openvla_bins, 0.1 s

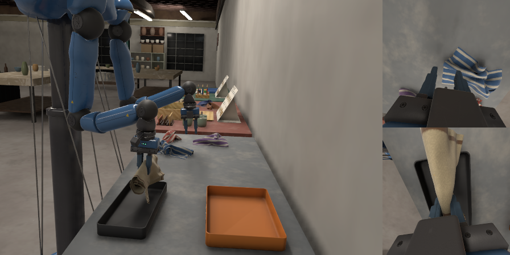R -172 156 1201, -8 97 23, 99 10 -7, 20. L -1 20 1716, 5 97 22, -100 3 6, 39. Base. Camera 1342, 4 -97 -22

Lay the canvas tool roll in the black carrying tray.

122 131 115 129 129 130 39 128 128 128 128 128 128 107 128 128 128
